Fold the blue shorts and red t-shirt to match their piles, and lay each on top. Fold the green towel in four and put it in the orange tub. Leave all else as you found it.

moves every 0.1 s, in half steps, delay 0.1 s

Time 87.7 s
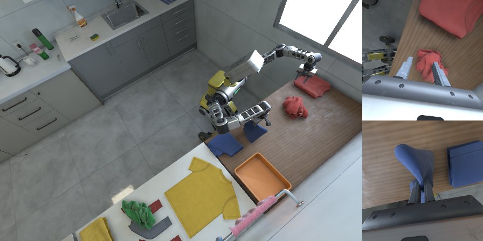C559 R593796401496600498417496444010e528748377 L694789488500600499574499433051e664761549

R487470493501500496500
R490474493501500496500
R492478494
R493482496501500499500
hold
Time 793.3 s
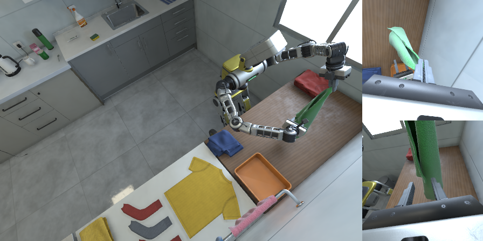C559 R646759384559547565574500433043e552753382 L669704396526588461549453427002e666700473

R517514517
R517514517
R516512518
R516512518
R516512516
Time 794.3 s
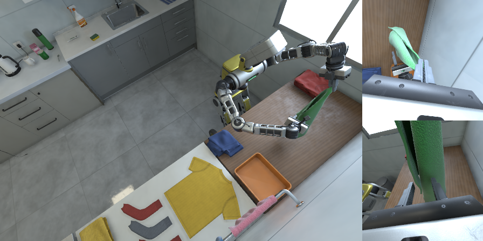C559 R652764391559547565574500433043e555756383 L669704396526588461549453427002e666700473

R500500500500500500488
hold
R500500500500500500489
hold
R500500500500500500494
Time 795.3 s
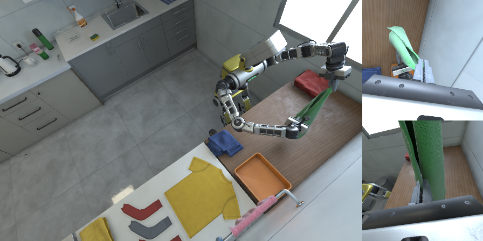C559 R652764391559547565574500433004e555756383 L669704396526588461549453427002e666700473

hold
hold
hold
hold
hold
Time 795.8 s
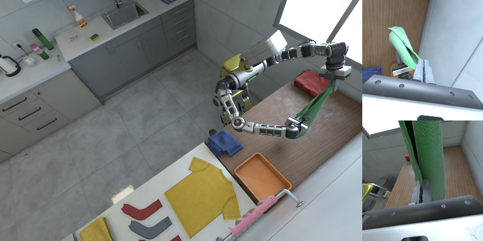C559 R652764391559547565574500433004e555756383 L669704396526588461549453427002e666700473

hold
hold
hold
hold
hold
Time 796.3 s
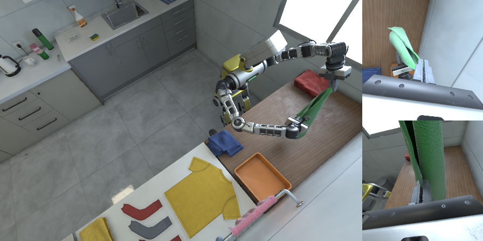C559 R652764391559547565574500433004e555756383 L669704396526588461549453427002e666700473

hold
hold
hold
hold
hold
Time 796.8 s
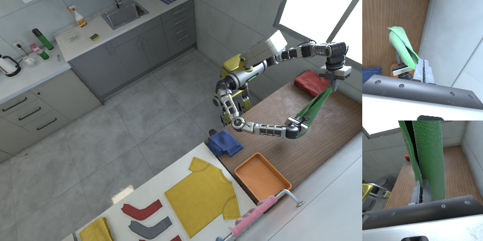C559 R652764391559547565574500433004e555756383 L669704396526588461549453427002e666700473

hold
hold
hold
hold
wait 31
R493494501496502501500 L499502504
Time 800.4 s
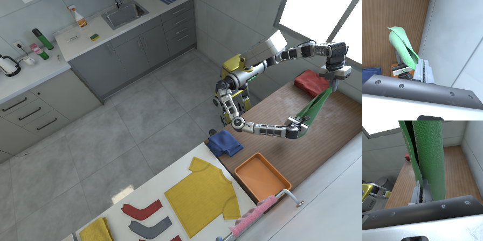C559 R652764391559547565574500433004e555756383 L669704396526588461549453427002e666700473

R484488501493506504500 L499502510
R480482500489508506500 L500502517503500500500
R480478500486508506500 L500502517
R477478500484508507500 L500502517
R475476500484508507500 L500502520
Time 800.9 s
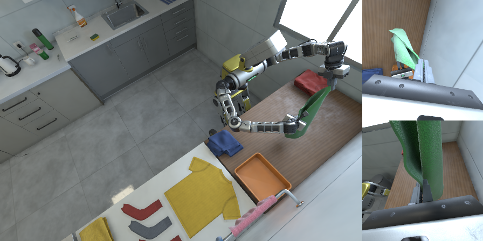C559 R648760391561555557570496429004e550752381 L669704399526588462549453426002e669700475

R473474499483510508500 L501502521501500501500e514494523
R472472500483510508500 L501504521e513492524
R469472500482510507500 L500504523e513494524
R469472500480510508500 L500504525501500501500e513496524
R469470500482512510500 L500502525e511494523
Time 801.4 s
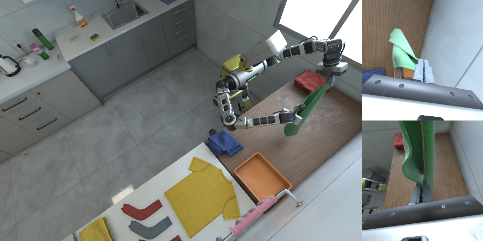C559 R640753391561568541564489424004e542744381 L669705405526589462549454426002e673699481

R470470501482512510500 L500504525e511494523
R470472501482510510500 L499504524501500501500e510494524
R469472503482508510500 L499504524e509494523
R470472504483508508500 L499504524501500501500e510496521
R472474506484508510500 L497506525503500500500
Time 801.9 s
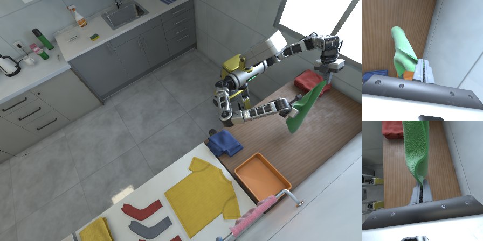C559 R633746392558578524558482420004e536734382 L669706411525589463550455426002e676698487

R473476507484508510500 L497506525504500501500
R476476510486506508500 L496504524e507496521
R476478513489506508500 L494504525e506492528
R476480513489506508500 L492506525501500501500e506494528
R476480513487504510500 L492508528
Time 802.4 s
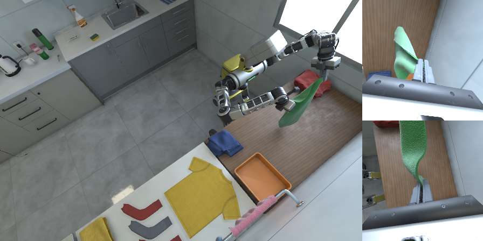C559 R625739394552585508554475419004e533726384 L668708418525590464550456425002e678697493

R476480516489504511500 L490508530503500503500
R475480520489504511500 L490510533
R473478521489506511500 L489512534
R472478520489506511500 L487512535504500501500
R473480521490504510500 L486512534
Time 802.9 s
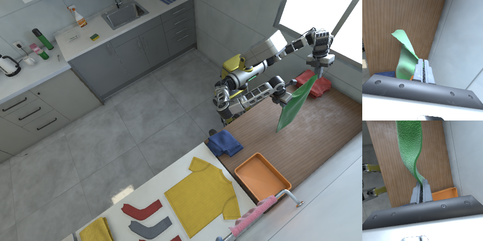C559 R619734398544590497553472420004e532718387 L665710426523591465551458425002e681698500

R473480521490504510500 L484512535
R473480521490504510500e496468518 L486512537503500503500
R473480524489504511500 L486512537e506502525
R472482523490504510500 L484514535504500501500e506500525
R473482521490504510500 L484514535504500501500
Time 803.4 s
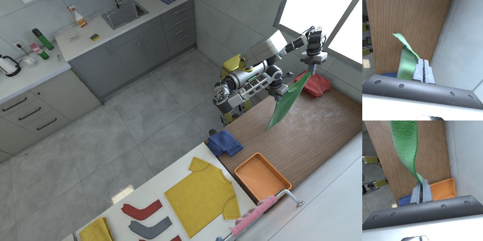C559 R611728405534593485552468421004e532711391 L661714437522592467551461424002e684699506

R475482520492504508500 L486512534
R479484521492504508500e496472521 L487512533503500503500
R477484520492504508500e490466527 L487512530
R479484518492502508500e490468527 L487510527
R480486517493502507500e490474524 L489510525501500501500
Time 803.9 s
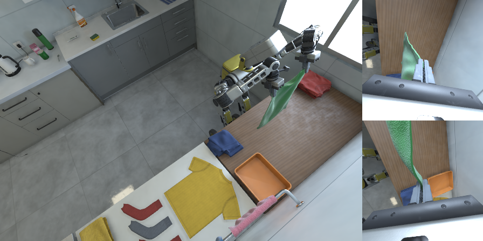C559 R605724410526594477552466421004e530703396 L658717445521593469552463423002e686700511

R483488514494502506500e492478523 L490508524504500501500
R484490513494502506500e492480520 L492508520
R487490510496502504500e493480518 L492506517501500501500
R492492508497502503500e494484517 L494506514
R496496504
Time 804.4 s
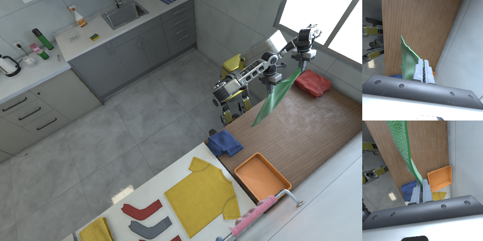C559 R600720414521594471552465422004e528697402 L655720451520593470552464423002e687701515

R499498501499500501500
R500500500
hold
hold
hold
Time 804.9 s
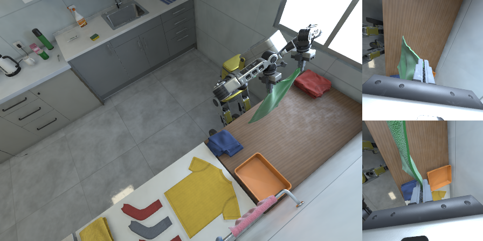C559 R600720414520593470552464423004e528696404 L655720451520593471552464423002e687701515

hold
hold
hold
hold
hold
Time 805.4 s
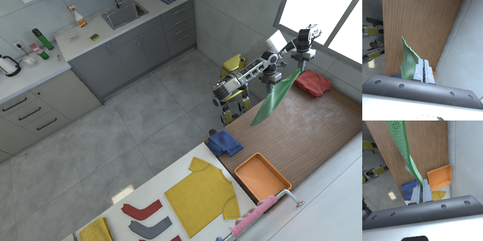C559 R600720414520593470552464423004e528696404 L655720451520593471552464423002e687701515

hold
hold
hold
hold
hold
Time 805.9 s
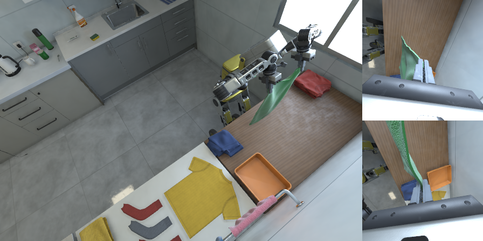C559 R600720414520593470552464423004e528696404 L655720451520593471552464423002e687701515

hold
hold
hold
hold
hold
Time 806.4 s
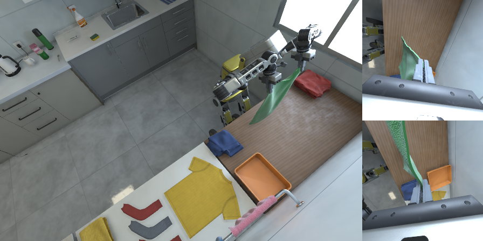C559 R600720414520593470552464423004e528696404 L655720451520593471552464423002e687701515

hold
hold
hold
hold
hold
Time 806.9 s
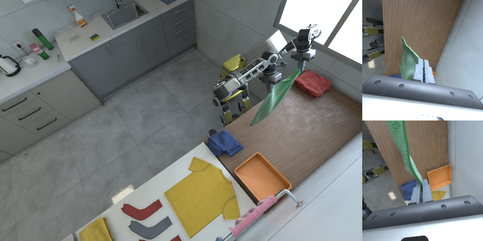C559 R600720414520593470552464423004e528696404 L655720451520593471552464423002e687701515

hold
hold
hold
hold
hold
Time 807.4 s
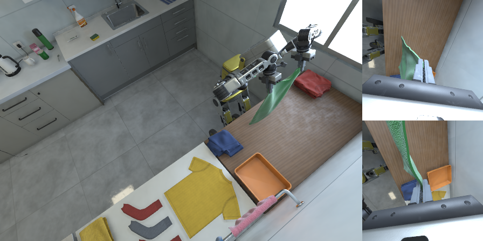C559 R600720414520593470552464423004e528696404 L655720451520593471552464423002e687701515

hold
hold
hold
hold
hold
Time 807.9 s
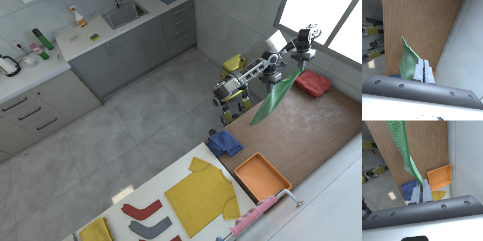C559 R600720414520593470552464423004e528696404 L655720451520593471552464423002e687701515

hold
hold
hold
R497508503 L499508504
R496516507 L499516510
R494520511 L497520514501500501500
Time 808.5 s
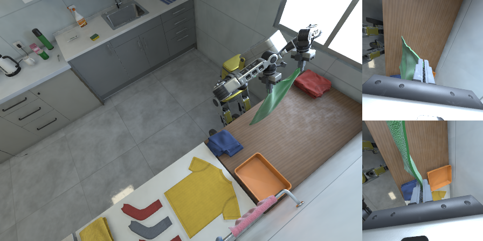C559 R599721415520593470552464423004e527696403 L655721452520593471552464423002e687702515

R493524513 L496524516
R490528513503500500500 L496528516
R492528511 L497530514501500501500
R494528508 L497530511
R497530506 L499528507501500501500
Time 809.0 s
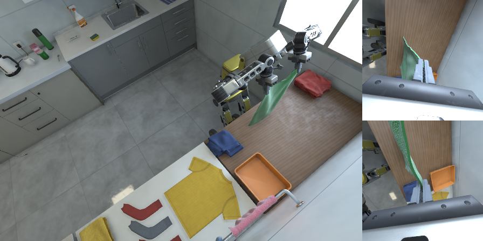C559 R597728418520594471552465422004e526698402 L654728456520594471552465422002e690705518

R503530497501500501500 L506528497504500501500e506508506
R508530486503500503500 L510530487
R516532476506500503500 L514532477504500504500
R520534472506500503500e508512486 L520536472504500504500
R523538466506500503500 L523538466506500503500
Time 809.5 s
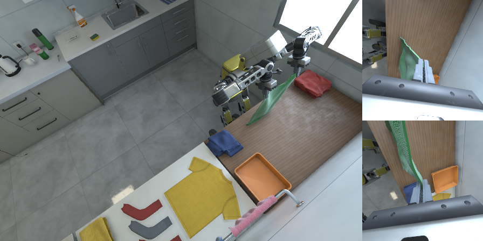C559 R598735417519594473553467422004e526701399 L655735455519594473553467422002e692708518

R525540463504500504500 L524540465506500503500
R527544459506500503500 L527544459504500504500
R528546458506500503500 L530546456504500504500
R528548455506502503500 L531548455506500503500
R531550455506500503500 L531550455507502504500
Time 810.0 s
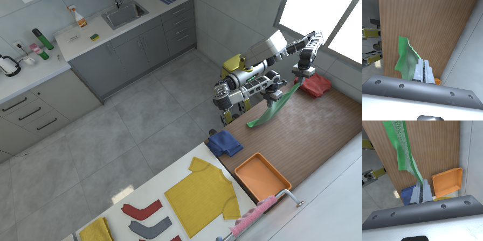C559 R606747405515597479554474420004e530707394 L662747443515596478554474420002e695713512

R531550455504500504500 L531550455507500504500e504514473
R531548455504500504500 L530548456504500504500
R530546456506500503500 L528546458504500504500
R530546456506500503500e525520489 L530546456506500503500
R531546455506500503500 L531546455506500503500
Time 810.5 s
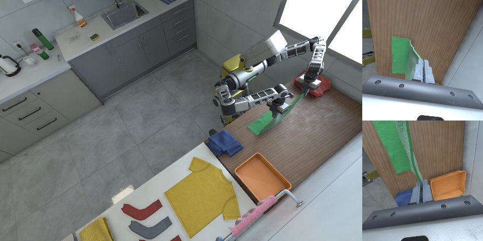C559 R613759394511598483554480419004e537715389 L670759432511598483554480419002e697718504

R530544453506500503500 L531544455506500503500
R530546453504500504500 L531546455504500504500
R530544456504500504500 L530544456504500504500
R527544462506500503500 L525544460506500503500
R523542466504500501500 L523542466504500501500
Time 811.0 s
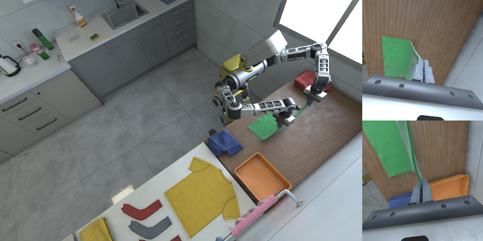C559 R622772382508599488555486418004e546721386 L678772420508599489555486418002e697724494

R516540476 L516540476501500501500
R511538486 L510538487501500501500e499512487
R504534496500500500500 L504536496
R500534500 L500532500
R496532504499500499500 L496532504497500500500
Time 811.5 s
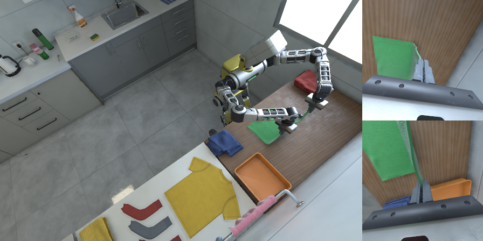C559 R626784375506599491555489417004e551728385 L683784413506599492555490417002e696728488

R496530507497500497500 L496530507496500499500
R494528508497500497500 L494528508
R493528510497500497500 L493528510497500497500
R489528514496500499500 L490528516497500497500
R486528523496500499500e487498499 L486528523497500497500
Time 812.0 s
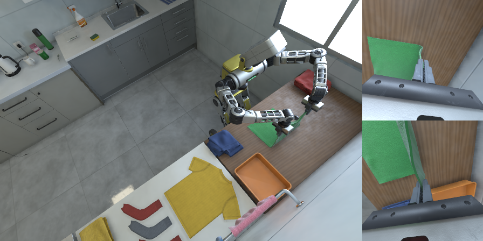C559 R625792377508599489555486418004e549731384 L682792415508599489555486418002e698732490

R480528531496500496500 L480528531496500499500
R475526537496500496500 L475528537494500497500e510502530
R472526542494500497500 L470526541494500497500
R470526544494500497500 L469524545496500496500
R470524544494500497500 L472524545497500497500
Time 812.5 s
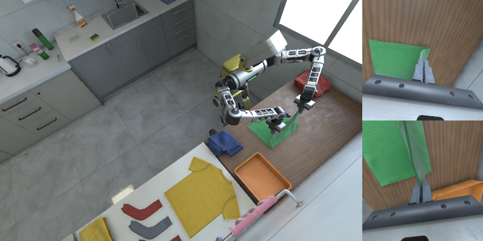C559 R619800386511598484555481418004e544731383 L676800423511598484555481418002e700733497

R473520541496500496500 L473522541496500499500
R479516533497500497500 L477518534496500499500
R483512525499500499500 L483512525497500497500
R490508513 L490506513
hold
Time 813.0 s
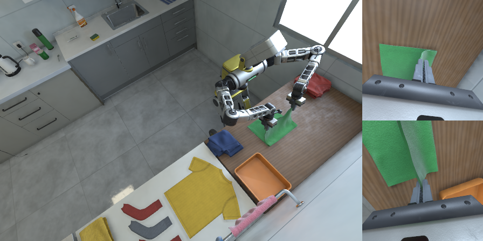C559 R613805395514597480554476419004e540732382 L669805434513597480554476419002e702735502

R500500500
hold
hold
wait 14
R493508504497500500500 L494510506499500499500
R484518510 L486518511
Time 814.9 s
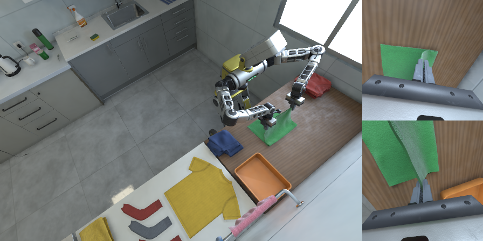C559 R612805396514597481554476419004e540732382 L669805434513597481554476419002e702735502

R477526514 L480524517497500500500
R476528516499500499500 L477528520497500500500e500506497
R473530518 L475532523
R472532520499500499500 L475532523499500499500
R475534520e500510500 L476532524499500499500
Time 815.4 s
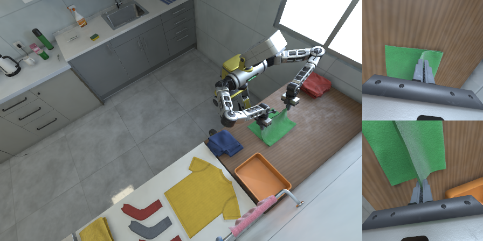C559 R607812400514597479554474420004e537735382 L664812438514597479554475420002e702738501

R477532523e501510499 L479532524
R482530524 L480532525
R482532524 L480532525
R482532527 L483532525
R483532525 L484532524
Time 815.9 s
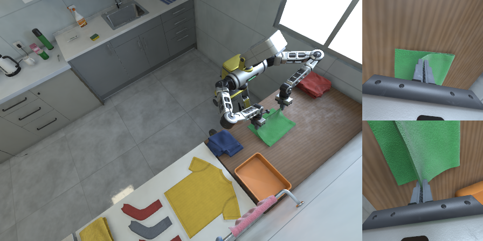C559 R601820406515597478554474420004e537739381 L658821445515597478554474420002e702743500

R484532524499500501500 L486532523
R486528520 L486528520
R489524517 L489526517
R492522514 L492522514
R493520510 L493518510
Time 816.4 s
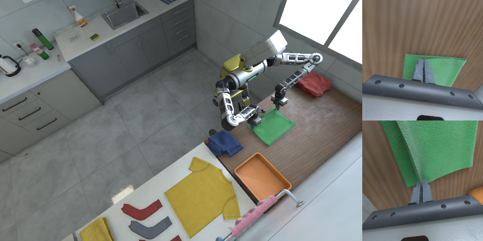C559 R597828412514596478554474420004e540745380 L654829451515597478554474420002e703748498

R496516507 L496514507
R497508503 L499510504
R500504500
R500502500
L499500499
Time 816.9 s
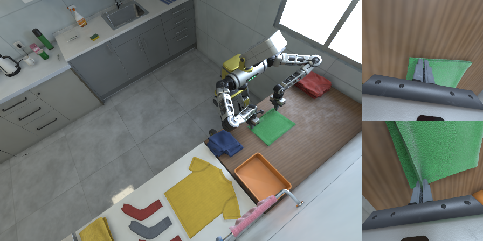C559 R596832413514596478554474420004e541748380 L653832453514597478554474420002e702751498

hold
L500500500
R500500500500500500516 L500500500500500500518
R499498501503500500500 L499498501501500501500
R496496504506500500517 L497494506503500503515
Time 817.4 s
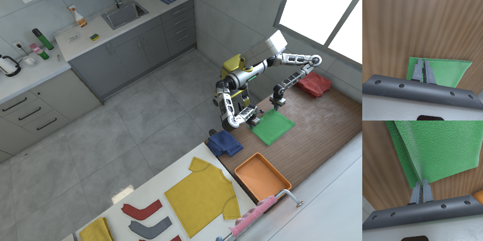C559 R596832413514596478554474420005e541748380 L653832453515597478554474420005e702751498

R494492508506500503500 L494492508504500501500
R493492510504500504515 L493494510506500503515
R492494511506500503500 L493494510507500504500
R492492511507500504505 L493494513506500506505e501488501
R494490508 L493490510504500504500
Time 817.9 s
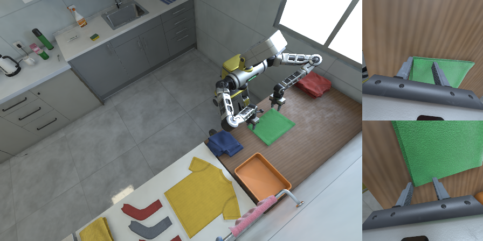C559 R594830415512598483554479419050e539747380 L651830455512598483555479419049e702750498

R497486506503500503500 L496486507504500501500
R497480506506500503500 L497480503504500501500
R497474503506500503500 L499474501504500504500
R499472501504500504500 L500472503504500504500
R500470500504500504500 L500472503506500503500
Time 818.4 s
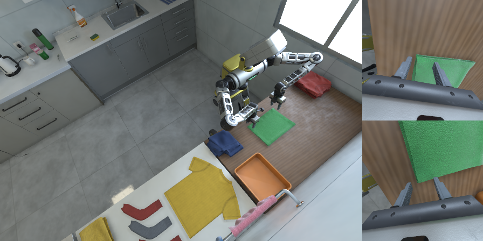C559 R593826417509599487555484418055e538743380 L650826456509599487555484418054e703746499

R499472501506500503500e493474504 L499472501506500503500
R499474501506500503500e493476504 L497472500506500503500
R499484501 L499482501
R500494500
R500500500
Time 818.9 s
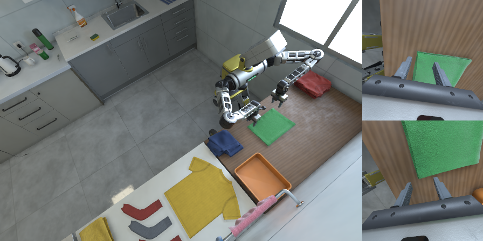C559 R593819417506599491555489417055e536738381 L650819457506599491555489417054e703742501

hold
R501500501500498500500
R507502504501494501500 L504502496500494503500
R514502508500488503500 L508502489500486503500
R521502513499484501500 L511502483500480503500
R523502514499484501497 L513502482500478503497
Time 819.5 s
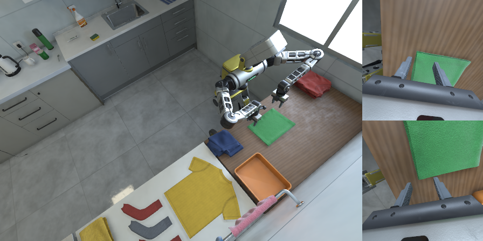C559 R594819418506600492559490420055e539738381 L651819456506599491560490420054e703742502

R524502516500482503500 L513502482499476504500
R525502517499480504497 L516502479499474504500
R527502518499478504500 L516502476499472504500e499496496
R530502518499476504500 L516502476499470504497
R531502520500476503500 L517502475500470506500
